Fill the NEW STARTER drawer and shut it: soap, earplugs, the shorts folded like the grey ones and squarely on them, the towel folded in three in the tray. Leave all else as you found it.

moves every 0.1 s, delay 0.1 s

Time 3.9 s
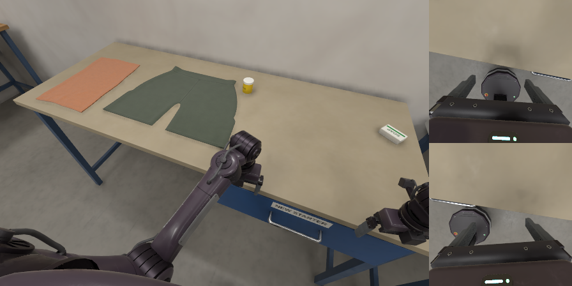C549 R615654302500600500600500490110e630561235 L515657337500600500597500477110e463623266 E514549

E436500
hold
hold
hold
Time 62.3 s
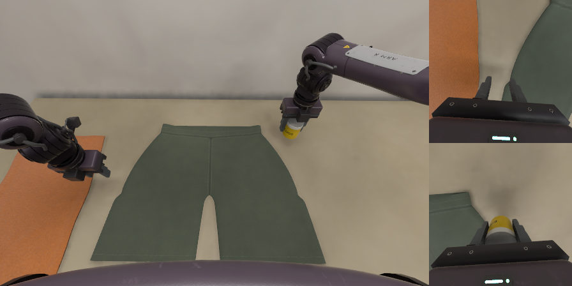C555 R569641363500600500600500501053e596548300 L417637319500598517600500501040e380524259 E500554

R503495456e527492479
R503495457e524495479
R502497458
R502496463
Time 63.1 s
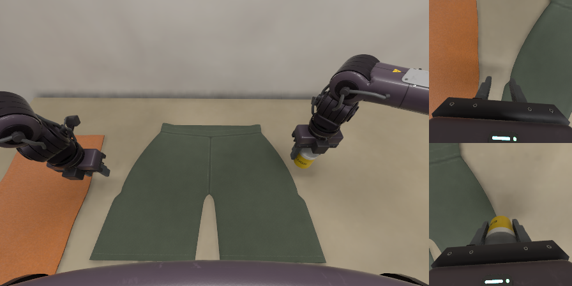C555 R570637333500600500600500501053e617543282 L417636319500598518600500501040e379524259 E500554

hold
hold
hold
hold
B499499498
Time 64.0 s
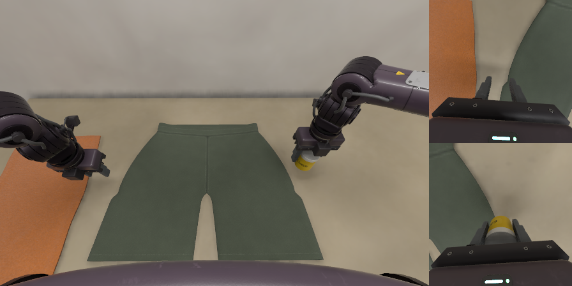C555 R571637332500600500600500501053e619543280 L417637319500598517600500501040e380524258 E500554

B481487456
B477485448
B474483441
B471481435
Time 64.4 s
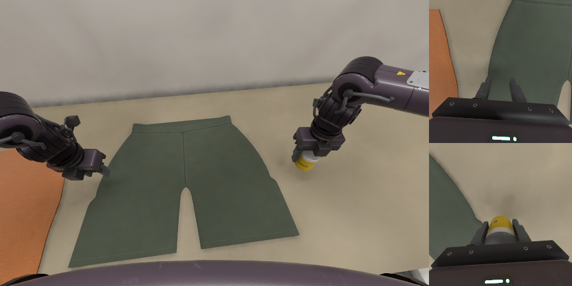C555 R571637331500600500600500501053e618543280 L417636319500598518600500501040e379524258 E500554

B469480430
B467479427
B466479424
B465478421
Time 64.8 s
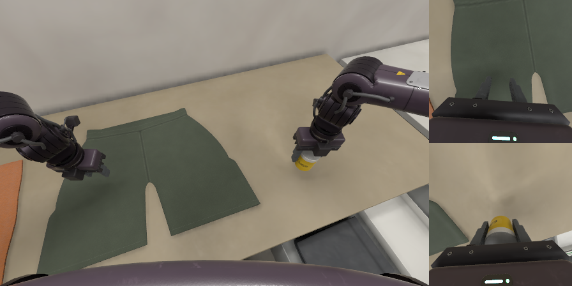C555 R570637332500600500600500501053e618543280 L417636319500598517600500501040e379524258 E500554

B465478420
B465478421
B465479422
B467479425
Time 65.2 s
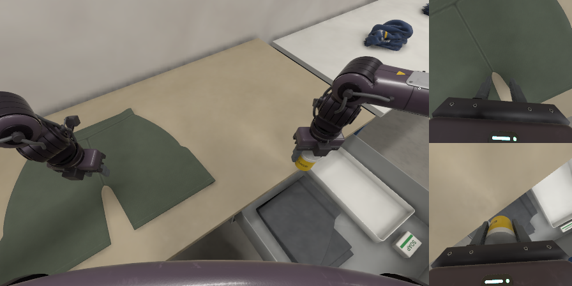C555 R570637332500600500600500501053e618543280 L417636319500598517600500501040e379524258 E500554

B469480429
B471481434
B473483439
B476484446
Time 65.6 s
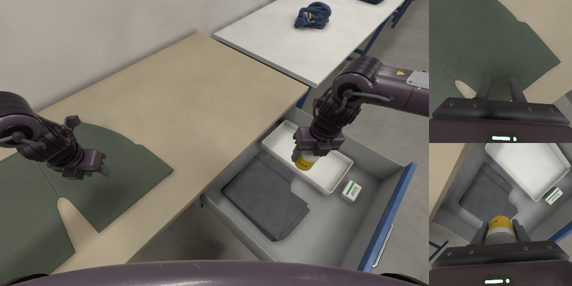C555 R570637332500600500600500501053e617543281 L416636319499598517600500501040e379524259 E500554

B479486453
B483489461
B487491469
B491494479
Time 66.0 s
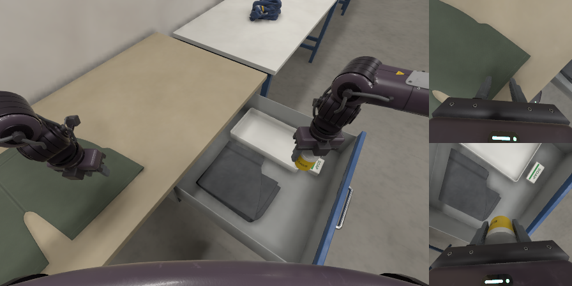C555 R570637332500600500600500501053e617543281 L416636319499598518600500501040e379524259 E500554

B495496488
hold
hold
hold
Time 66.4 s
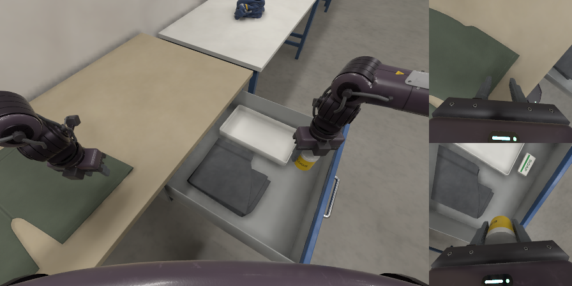C555 R570637332500600500600500501053e617543281 L416636319500598518600500501040e379524260 E500554

hold
hold
hold
hold
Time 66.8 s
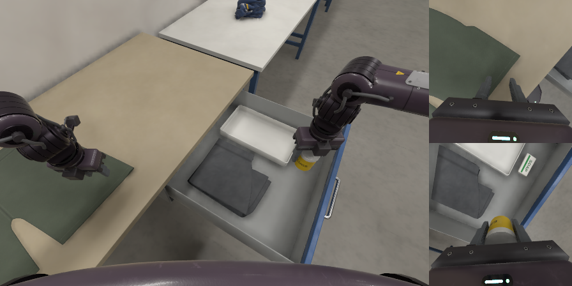C555 R570637332500600500600500501053e618543281 L417636319500598518600500501040e379524259 E500554

hold
hold
E486506
E460517
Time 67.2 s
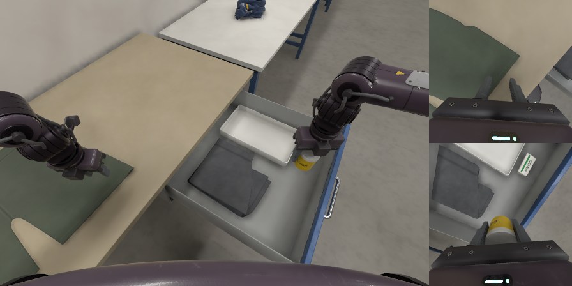C555 R570637332500600500600500501053e618543281 L416636319500598518600500501040e379524258 E500554

E435528
E425532
E439527
hold
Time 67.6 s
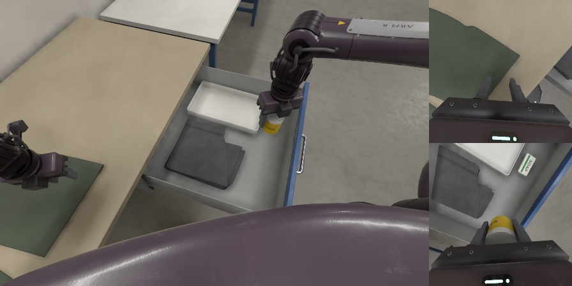C561 R542635348500600500596500527053e601541311 L397634296495598517596500527040e376522228 E485561

hold
hold
hold
hold
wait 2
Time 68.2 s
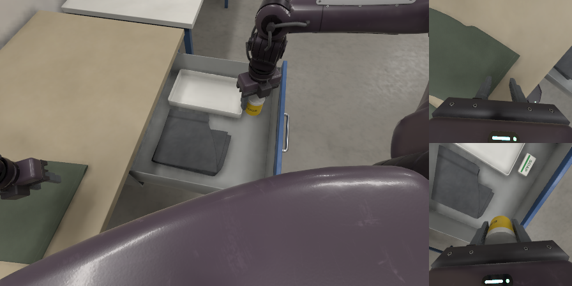C564 R532634352500600500594500535053e594541320 L392634287494598516594500535040e377521218 E480563

R502504497500503500500
R503509495500506500500
R504514493500509500500
R505518491500512500500
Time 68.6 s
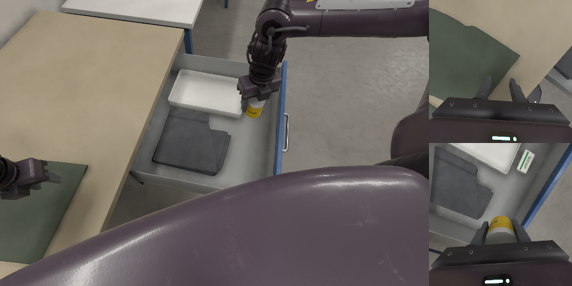C564 R533637351500600500596500529053e595542320 L392634287494598516594500535040e377521218 E480563

R506522489500514500500
R506525489501515500500
R507526489500516500500
R507526489500516501500
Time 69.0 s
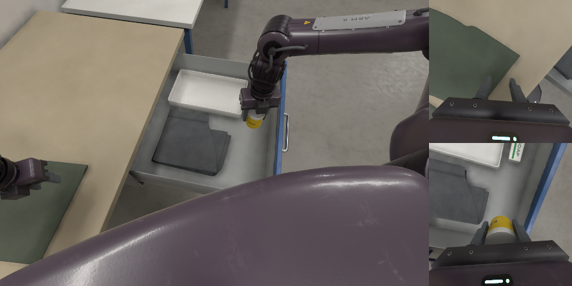C564 R535647346500600500600500507053e596546319 L392634287494598516594500535040e377521218 E480563

R506530489500515501500e499512500
R505534490500513500500e495511503
R503535493501509500500
R502536496501505500500
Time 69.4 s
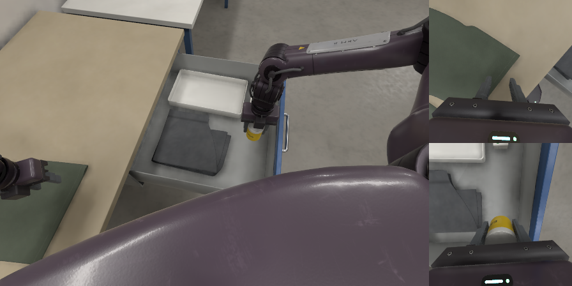C564 R537662342500600500599500486053e596552319 L392634287494598516594500535040e377521218 E480563

R502536498e491521503
R501534499e490524502
R500534499e488521503
R500534499e486518504
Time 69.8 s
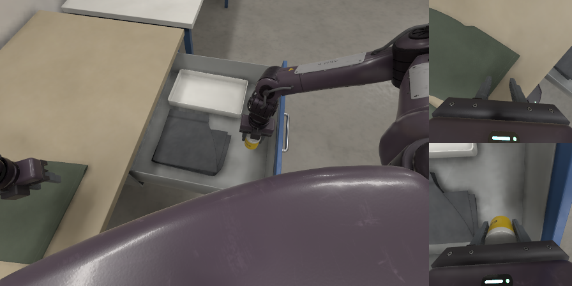C564 R538678342500600500598500483053e592560320 L392634287494598516594500535040e377521218 E480563

R501534499e484518504
R500534499e485520502
R500532499e488524498
R501528499e490523496
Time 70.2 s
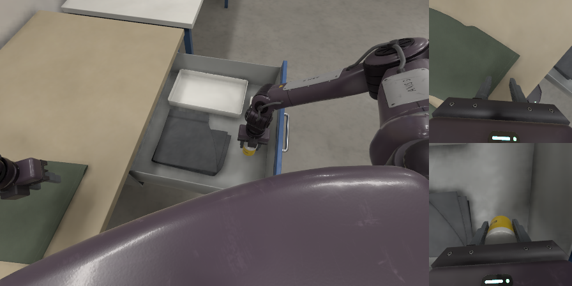C564 R538694342500600500599500483053e586569321 L392633287494598516594500535040e377521218 E480563

R501520499
R500512500
R500507500
R500505499
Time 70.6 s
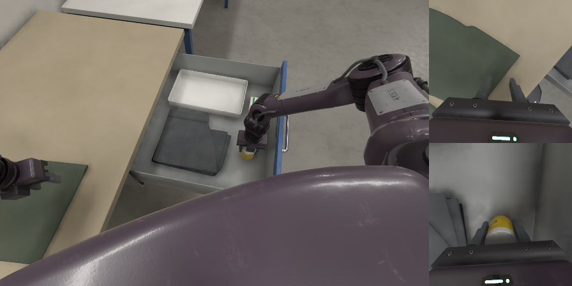C564 R538702342500600500599500483053e583576320 L392634287494598516594500535040e377521218 E480563

R501504499500501500500
R501503499
hold
hold
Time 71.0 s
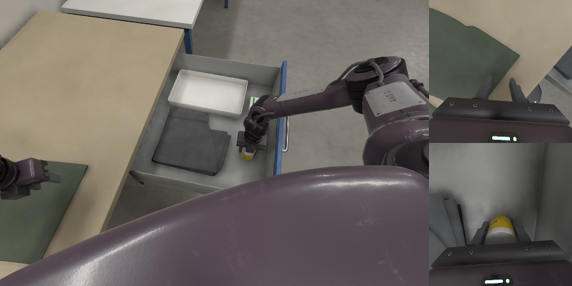C564 R538704342500600500598500482053e582577320 L392634287494598516594500535040e377521218 E480563

hold
R501501499500500500520
hold
hold
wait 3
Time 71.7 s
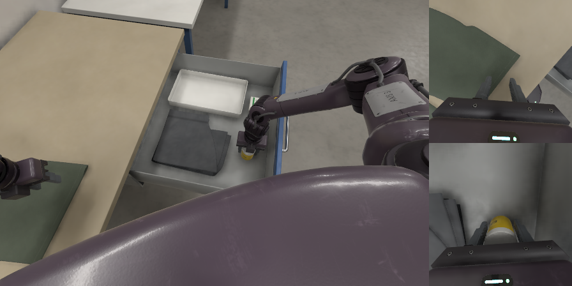C564 R538704342500600500598500482066e582577320 L392634287494598516594500535040e377521218 E480563

hold
hold
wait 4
R500500501
hold
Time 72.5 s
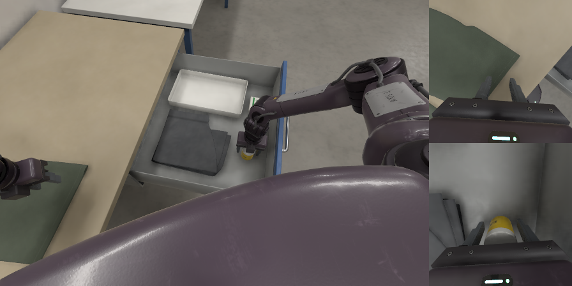C564 R538704342500600500598500482073e582577320 L392634287494598516594500535040e377521218 E480563

hold
hold
R500493499
R500485499
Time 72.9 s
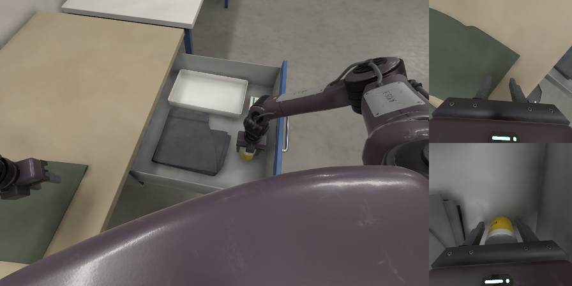C564 R538704342500600500598500482073e582578320 L392634287494598516594500535040e377521218 E480563

R501477500
R501471499
R501466499e511481502
R501463499
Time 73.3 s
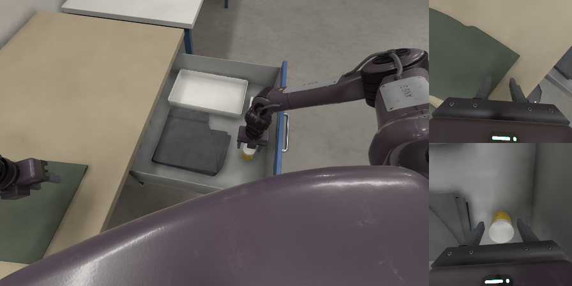C564 R538693342500600500598500482073e587572320 L392634287494598516594500535040e377521218 E480563

R500461500
R500461500
R501462499
R500462499500499500497
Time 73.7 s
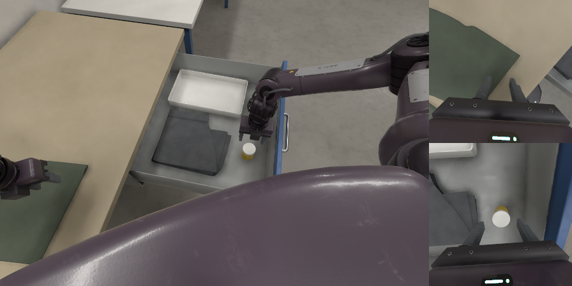C564 R538676342500600500598500482073e593564319 L392634287494598516594500535040e377521218 E480563

R499461499499497500500e507482499
R499461499499495500500
R498462500500492499500
R496463500500488499500
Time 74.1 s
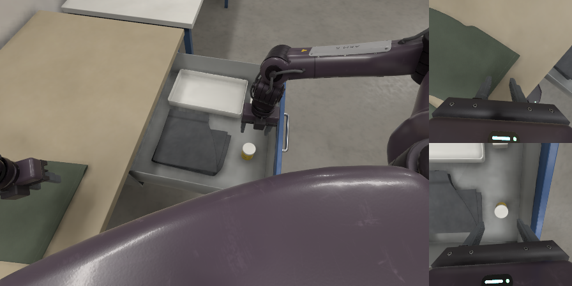C564 R537658342500600500599500488071e598556317 L392634287494598516594500535040e377521218 E480563

R494466500500485500497
R495469500500484500494
R495471500499484500500
R495472500499485500500e496487504
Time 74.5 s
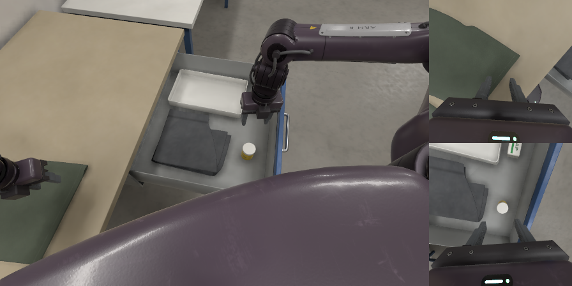C564 R535644343500600500599500511064e599551316 L392634287494598516594500535040e377521218 E480563

R495475500500486500500e496484503
R496479500500488500497e496484503
R497484500500492500500e495487503
R498488500500494500500e497491502
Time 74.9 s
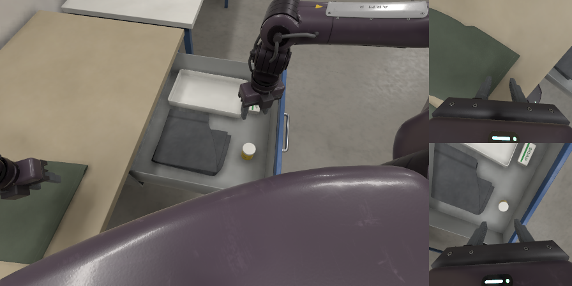C564 R533633343500600500595500530061e599545317 L392634287494598516594500535040e377521218 E480563

R500494499e496495502
hold
hold
hold
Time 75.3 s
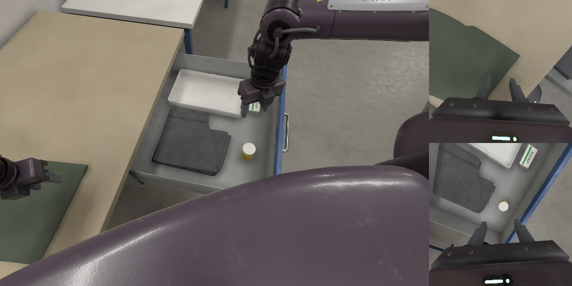C564 R532631343500600500594500534061e598542317 L392634287494598516594500535040e377521218 E480563

hold
hold
B499504502
B497510505
B494517509
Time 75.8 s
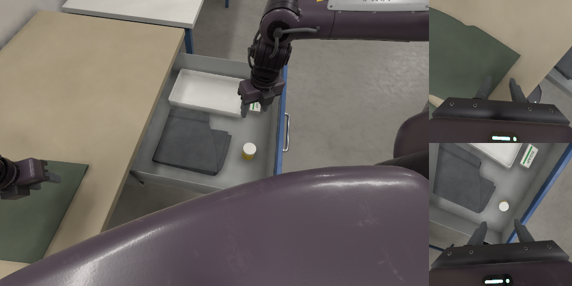C564 R532632343500600500594501534061e598542317 L392633287493598516594500535040e377521218 E480563

B491524513
B489531517
B487537520
B485543522
